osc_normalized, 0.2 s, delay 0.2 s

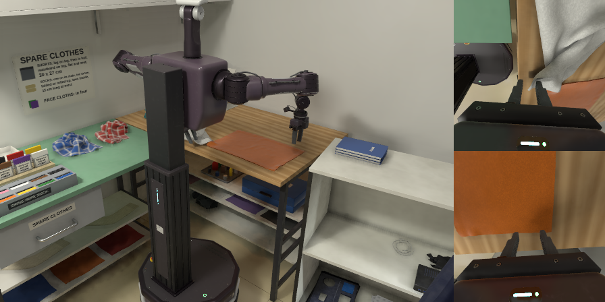R 555 -234 880, -6 0 -100, 100 1 -6, 44. L 254 215 844, 25 -20 -95, 97 0 26, 27. Base. Camera -1022 -1108 1661, 69 58 -43, 66 -76 2

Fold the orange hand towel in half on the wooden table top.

[0.000, 0.000, 0.000, 0.000, 0.000, 0.000, 0.20, -0.023, -0.067, 0.033, -0.018, 0.050, -0.033, 0.44, 0.000, 0.000, 0.000]
